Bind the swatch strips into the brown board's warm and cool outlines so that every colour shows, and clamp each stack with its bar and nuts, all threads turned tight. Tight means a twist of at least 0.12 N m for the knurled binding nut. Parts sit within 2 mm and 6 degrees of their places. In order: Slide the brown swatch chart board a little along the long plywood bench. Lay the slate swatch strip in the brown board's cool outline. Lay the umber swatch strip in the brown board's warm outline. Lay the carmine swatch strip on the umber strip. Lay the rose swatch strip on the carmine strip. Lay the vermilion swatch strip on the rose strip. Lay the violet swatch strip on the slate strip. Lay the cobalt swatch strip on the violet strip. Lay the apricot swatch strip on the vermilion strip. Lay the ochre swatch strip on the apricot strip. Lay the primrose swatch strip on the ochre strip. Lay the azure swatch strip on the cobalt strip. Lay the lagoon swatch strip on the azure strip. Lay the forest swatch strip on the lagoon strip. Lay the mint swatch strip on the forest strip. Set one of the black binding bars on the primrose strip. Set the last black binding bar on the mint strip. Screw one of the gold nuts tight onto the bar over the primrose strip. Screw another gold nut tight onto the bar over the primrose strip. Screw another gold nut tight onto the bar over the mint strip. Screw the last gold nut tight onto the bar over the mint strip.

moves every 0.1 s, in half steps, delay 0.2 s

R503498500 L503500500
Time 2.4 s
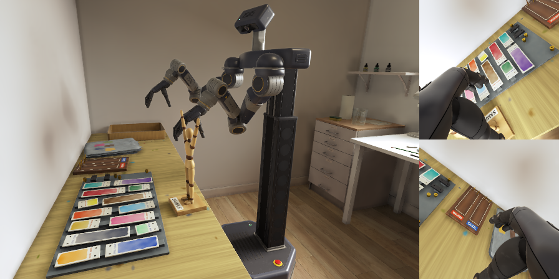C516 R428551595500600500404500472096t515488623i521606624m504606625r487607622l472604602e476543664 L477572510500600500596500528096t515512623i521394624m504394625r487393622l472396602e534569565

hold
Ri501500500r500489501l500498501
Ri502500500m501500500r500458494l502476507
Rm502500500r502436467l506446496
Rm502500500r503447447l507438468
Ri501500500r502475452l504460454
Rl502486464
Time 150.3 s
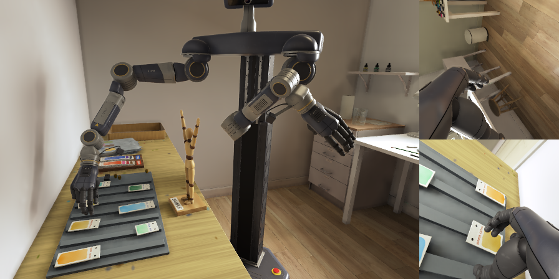C516 R400618437501600497523497403056t515511624i524583626m506582626r490540566l479539560e411516514 L593556440557565550458471586096t515512623i521394624m504394625r487393622l472396602e525556492

R514512466e518534471
R506506485e510516485
Re505506493
R502498501
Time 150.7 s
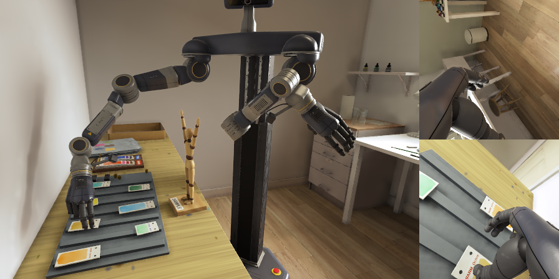C516 R403621426501600498535497406056t515511624i524583626m506582626r490540566l479539560e415523506 L593556440557565550458471586096t515512623i521394624m504394625r487393622l472396602e525556492

hold
B501501500
B507506500
B517516501
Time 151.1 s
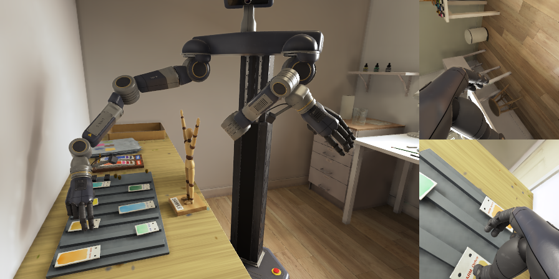C516 R403621425501600497534497406056t515511624i524583626m506582626r490540566l479539560e415523506 L593555440557565550458471586096t515512623i521394624m504394625r487393622l472396602e525556492

B528526502
B536533502
B537534502
B532530502
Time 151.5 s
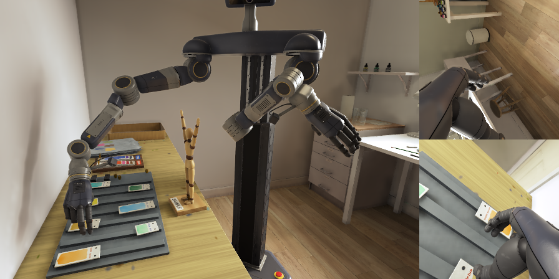C516 R407621414501600497535496406056t515511624i524583626m506582626r490540566l479539560e419523491 L596555430557565549458472586096t515512623i521394624m504394625r487393622l472396602e529556477

B523521501
R497494515497500500500 B511510500
hold
L496496512
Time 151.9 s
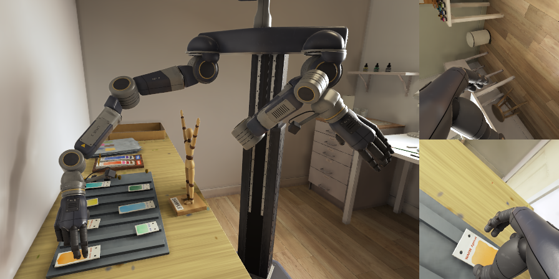C516 R413621395501600498535498406056t515511624i524583626m506582626r490540566l479539560e423523478 L602556411557565551458470586096t515512623i521394624m504394625r487393622l472396602e533556464

hold
hold
hold
hold
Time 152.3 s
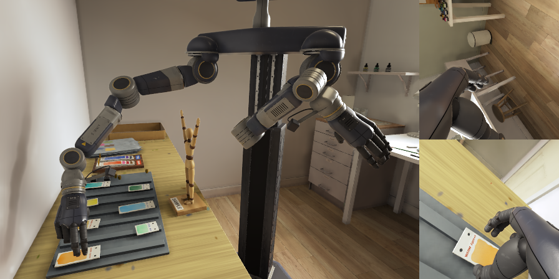C516 R411621398501600496535496406056t515511624i524583626m506582626r490540566l479539560e423523478 L601555414557565550458471586096t515512623i521394624m504394625r487393622l472396602e533556465

hold
hold
hold
R502506501
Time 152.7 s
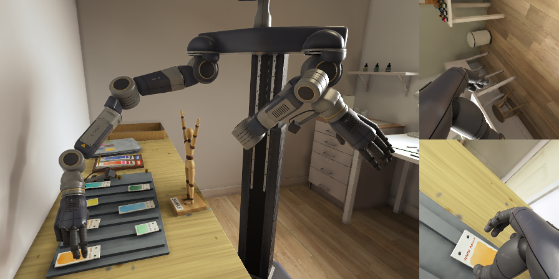C516 R412621396501600497535497407056t515511624i524583626m506582626r490540566l479539560e423523478 L602556413557565550458471586096t515512623i521394624m504394625r487393622l472396602e533556465

R500512500
R499514502
R498514503
R500514503
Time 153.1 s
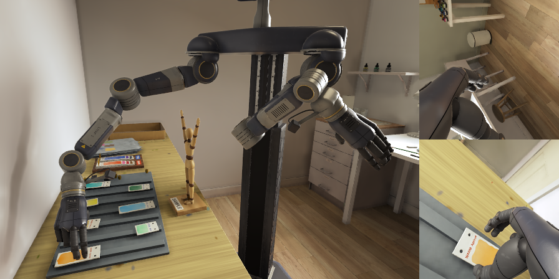C516 R411623397501600497535497407056t515511624i524583626m506582626r490540566l479539560e424526477 L602556413557565550458471586096t515512623i521394624m504394625r487393622l472396602e533556465

R502512501
R502512501
R503512500
R503508500
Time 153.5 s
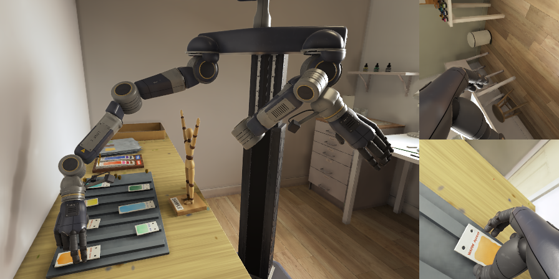C516 R411626397501600497535497406056t515511624i524583626m506582626r490540566l479539560e426529476 L602556413557565550458471586096t515512623i521394624m504394625r487393622l472396602e533556465

R503504502
hold
hold
R502498501t500504500i500496500m500495500
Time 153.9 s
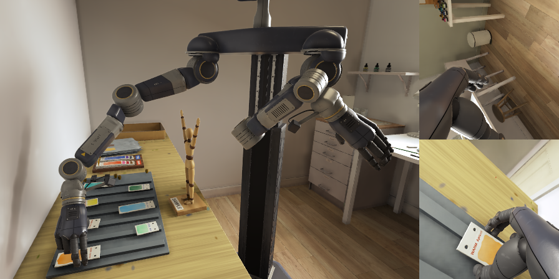C516 R411628397501600497535497407056t515511624i524583626m506582626r490540566l479539560e426530475 L602556413557565550458471586096t515512623i521394624m504394625r487393622l472396602e533556465

Rt500505500
Ri500495500m500495500
Rt500502500i500500499m500499500
Rt500504499i500499499m500499499r500500498l500500498
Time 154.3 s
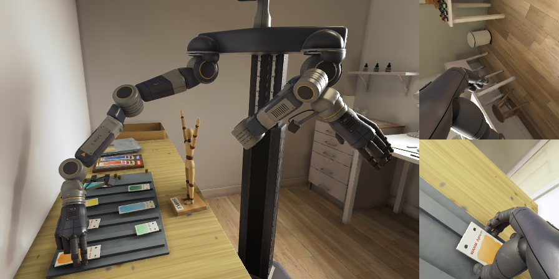C516 R411628397501600497535497407051t515513625i524579626m506579626r490540566l479539560e426530475 L602556413557565550458471586096t515512623i521394624m504394625r487393622l472396602e533556465

Rr500500497
R502496501i500498500m500497499l500500497
R502482501t500504500r500500497
R502464501
R503448502
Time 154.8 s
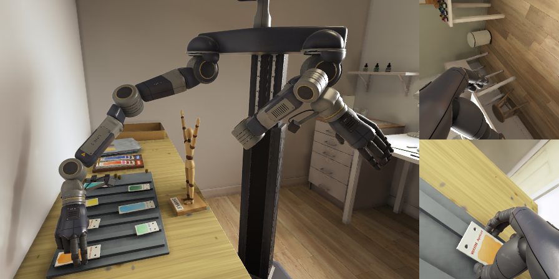C516 R411628397501600497535497407051t515513624i524580625m506579625r490540563l478539557e426529476 L602556413557565550458471586096t515512623i521394624m504394625r487393622l472396602e533556465

R504440501
R502446501
R503458502
R504476501
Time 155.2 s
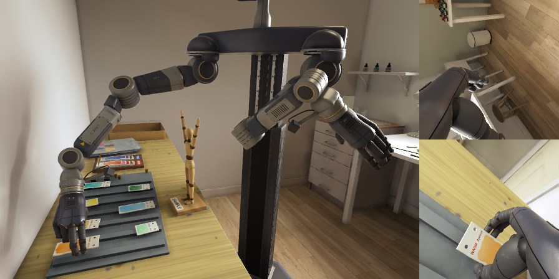C516 R411617397501600497535497406051t515513624i524580625m506579625r490540562l478539556e421519479 L602556413557565550458471586096t515512623i521394624m504394625r487393622l472396602e533556465

R503490500
hold
hold
hold
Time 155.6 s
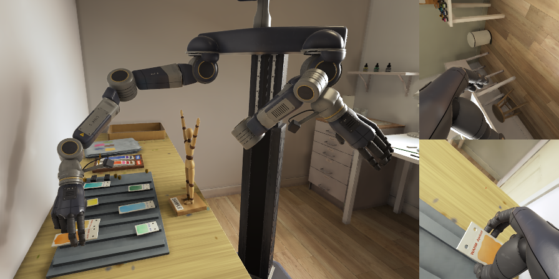C516 R411613397501600497535497406051t515513624i524580625m506579625r490540562l478539556e421517480 L602556413557565550458471586096t515512623i521394624m504394625r487393622l472396602e533556465

hold
B499499500
hold
B498498500
B497497500
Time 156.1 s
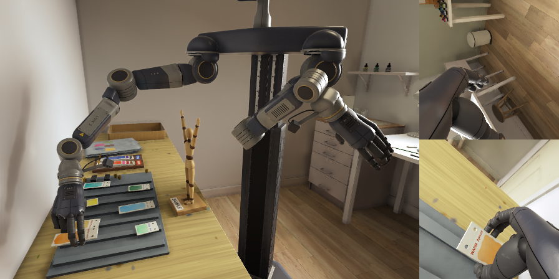C516 R411613397501600497535497407051t515513624i524580625m506579625r490540562l478539556e421517480 L601556413557565550458471586096t515512623i521394624m504394625r487393622l472396602e533556465

B497497500
B497497500
B496496500
B495495500
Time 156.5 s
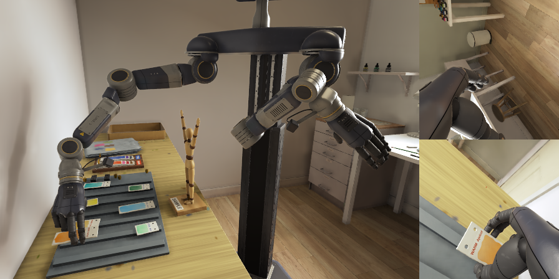C516 R410613399501600497535497407051t515513624i524580625m506579625r490540562l478539556e420517482 L601555415557565550458471586096t515512623i521394624m504394625r487393622l472396602e533556467

B495495500
B494494499
B494494499
B494494500
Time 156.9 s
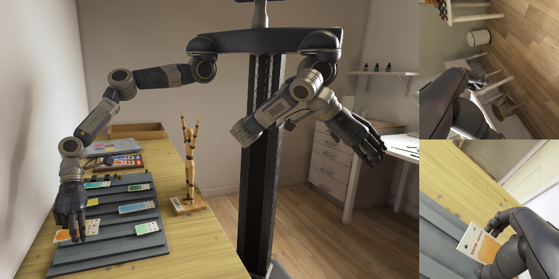C516 R409613403501600497535497406051t515513624i524580625m506579625r490540562l478539556e419517485 L600556418557565550458471586096t515512623i521394624m504394625r487393622l472396602e532556470

B494494500
B493493500
B493493500
B493493500
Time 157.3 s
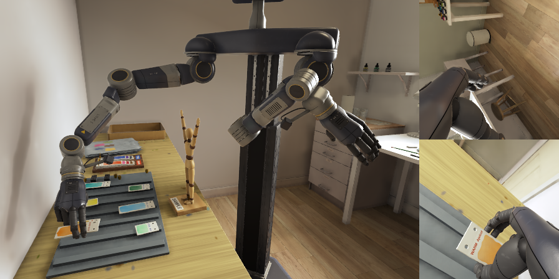C516 R408613406501600497535497406051t515513624i524580625m506579625r490540562l478539556e418517489 L598556422557565550458471586096t515512623i521394624m504394625r487393622l472396602e530556474

B493492499
B492492499
B492492500
B492493500
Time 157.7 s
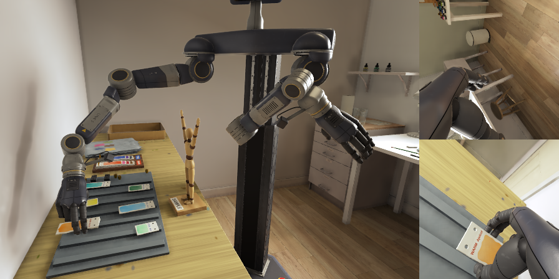C516 R406613411501600497535497406051t515513624i524580625m506579625r490540562l478539556e416517494 L596556427557565550458471586096t515512623i521394624m504394625r487393622l472396602e529556478

B493493500
B493493500
B493492500
B492492499
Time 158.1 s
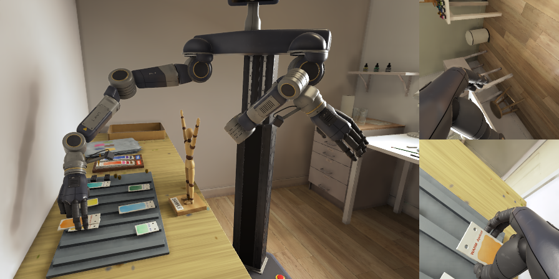C516 R405613415501600497535497406051t515513624i524580625m506579625r490540562l478539556e415517498 L595556430557565550458471586096t515512623i521394624m504394625r487393622l472396602e527556482

B493493499
B493494500
B494494500
B494494500
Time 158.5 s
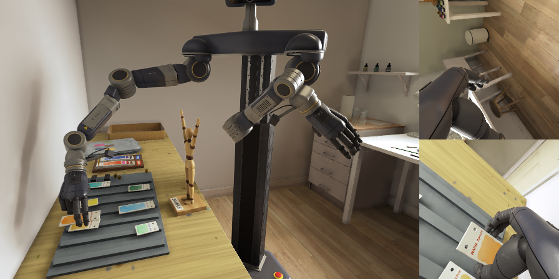C516 R403613420501600497535497406051t515513624i524580625m506579625r490540562l478539556e413517502 L594555435557565550458471586096t515512623i521394624m504394625r487393622l472396602e526556487

B494494500
Rt501504500i499498500m500498500r500501499l501501499 B494494500
B495495500
B496495500
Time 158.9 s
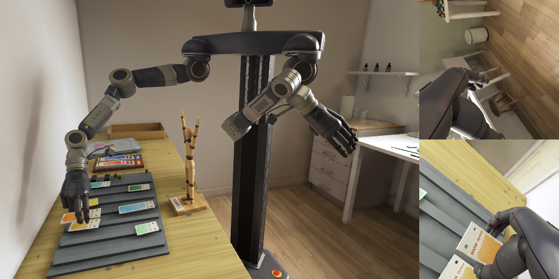C516 R402613423501600497535497406051t515513624i524580625m506579625r490541561l479540556e412517506 L592556438557565550458471586096t515512623i521394624m504394625r487393622l472396602e525556490

B496496500
B496496500
B497497499
B498498499
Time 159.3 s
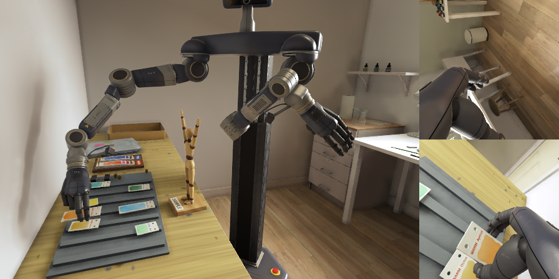C516 R401613425501600497535497406051t515513624i523580625m506579625r490541561l479540555e411517508 L592556440557565550458471586096t515512623i521394624m504394625r487393622l472396602e524556493

B498498500
hold
hold
B500500500
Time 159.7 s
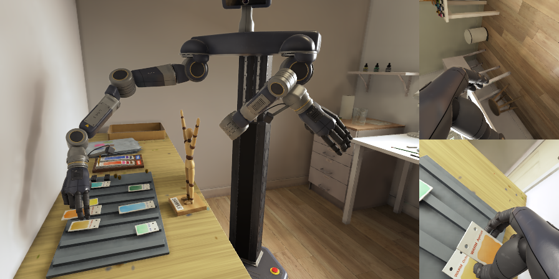C516 R400613427501600497535497406051t516513624i523580625m506579625r490541561l479540555e411517510 L591556442557565550458471586096t515512623i521394624m504394625r487393622l472396602e523556494

B499499500
B498498500
B497498500
B497497500
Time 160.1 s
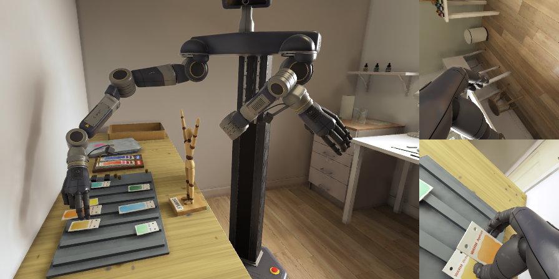C516 R400613427501600497535497406051t516513624i523580625m506579625r490541561l479540555e411517510 L591556442557565550458471586096t515512623i521394624m504394625r487393622l472396602e523556494

B496496500
B495495500
Rt499504500i501499500 B494494499
B494493499
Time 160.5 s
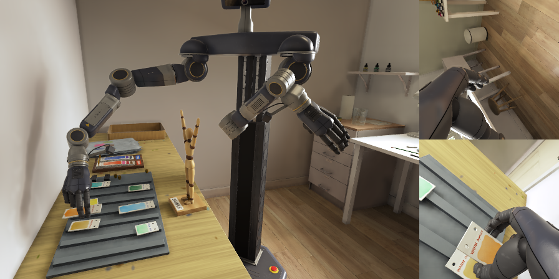C516 R400613430501600497535497406051t516513624i523580625m506579625r490541561l479540555e410517513 L590556444557565550458471586096t515512623i521394624m504394625r487393622l472396602e522556497

B494493500
B493493500
B493493500
B493493500
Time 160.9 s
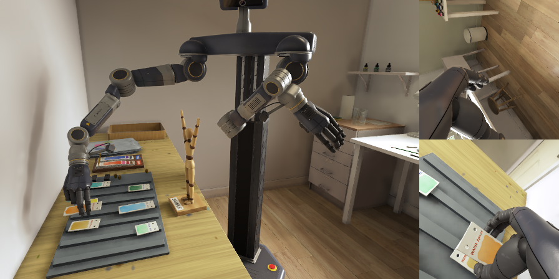C516 R398613434501600497535497406051t515513625i524580625m507579625r490541561l479540555e408517517 L589555448557565550458471586096t515512623i521394624m504394625r487393622l472396602e521556501

B493493500
B492493499
B493493499
B494493500
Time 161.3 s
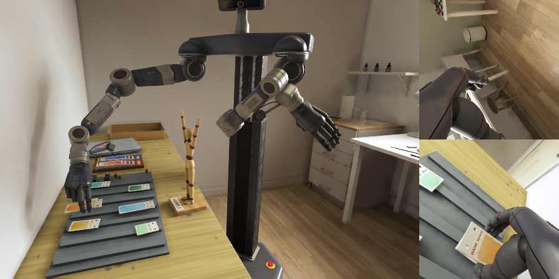C516 R397613438501600497535497406051t515513625i524580625m507579625r490541561l479540555e407517521 L587556452557565550458471586096t515512623i521394624m504394625r487393622l472396602e520556505

B494494500
B494495500
B495495500
B496496500
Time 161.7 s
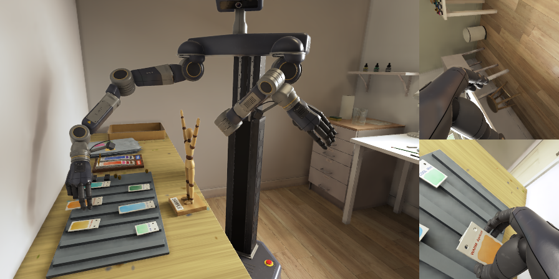C516 R395613442501600497535497406051t515513625i524580625m507579625r490541561l479540555e406517525 L586556456557565550458471586096t515512623i521394624m504394625r487393622l472396602e518556509

B497497500
B498498500
B498498500
hold
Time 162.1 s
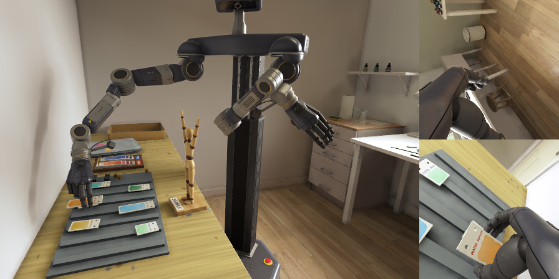C516 R395613444501600497535497406051t515513625i524580625m507579625r490541561l479540555e405517527 L586555458557565550458471586096t515512623i521394624m504394625r487393622l472396602e518556510

Rt501504499i499498500 B496495499
B491491499
B489490500
hold
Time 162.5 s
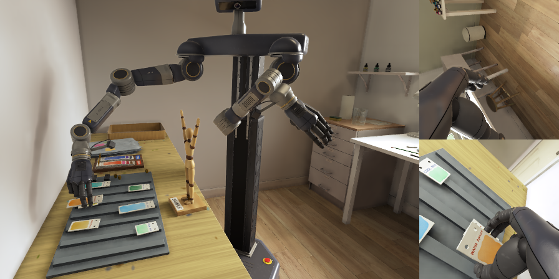C516 R394613447501600497534497406051t515513624i524580625m507579625r490541561l479540555e404517530 L584556461557565550459471586096t515512623i521394624m504394625r487393622l472396602e517556513

hold
hold
hold
hold
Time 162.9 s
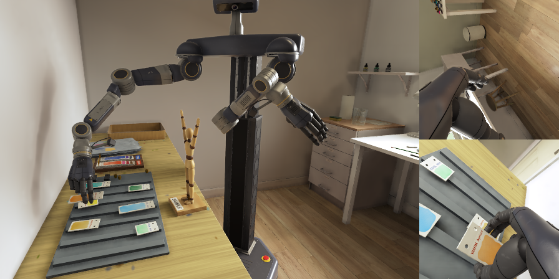C516 R393613448501600497534497406051t515513624i523580625m507579625r490541561l479540555e404517531 L584556462557565550459471586096t515512623i521394624m504394625r487393622l472396602e516556515

hold
hold
hold
hold
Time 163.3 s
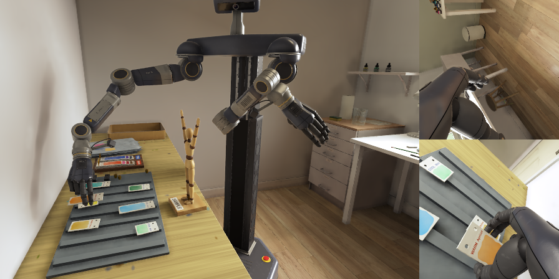C516 R393613449501600497534497406051t515513624i523580625m507579625r490541561l479540555e404517532 L584555463557565549459471586096t515512623i521394624m504394625r487393622l472396602e516556515

hold
R498494513500502500500
R491490533500510500500
R484484557499530502500
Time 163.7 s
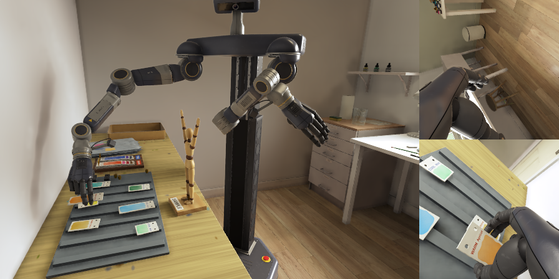C516 R392612450501600497533497406051t515513624i523580625m507579625r490541561l479540555e403516533 L584556462557565550459471586096t515512623i521394624m504394625r487393622l472396602e516556515

R481480575499552502500
R475474590500570500500
R475474597500578500500
R477476591500574500500
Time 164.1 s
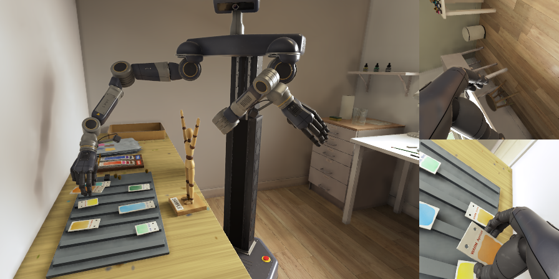C516 R388609465499600497498497400051t515513624i523580625m507579625r490541561l479540555e400504547 L584555463557565549459471586096t515512623i521394624m504394625r487393622l472396602e516556515

R479478578499566502500
R477480574500564503500e505460521
R475478587502574501500e504476550
R473474601502582501500e505494572
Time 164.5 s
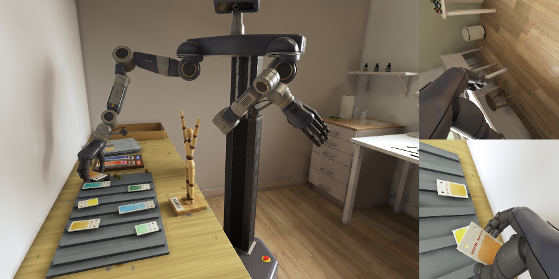C516 R382603486497600497442496419051t515513624i523580625m507579625r490541561l479540555e400491553 L584556463557565550459471586096t515512623i521394624m504394625r487393622l472396602e516556515

R470472604502584501500e509514585
R470474604502584501500t499504500i500498500m500497499e514536591
R470474601502586501500e521558595
R470474601502586501500e522552577
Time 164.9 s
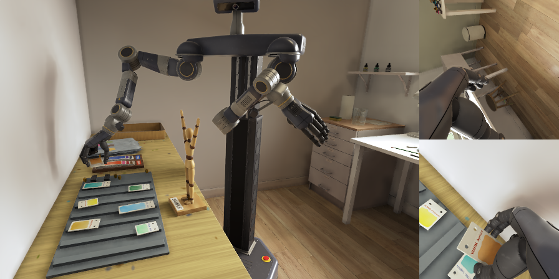C516 R376598506495600500407496463051t515513624i523580625m507579625r490541561l479540555e403493573 L584556463557565549459471586096t515512623i521394624m504394625r487393622l472396602e516556515

R470474601502586501500e516526546
R468472600502586501500e510502524
R465472601502586501500e509500521
R464472602502586501500e509502519
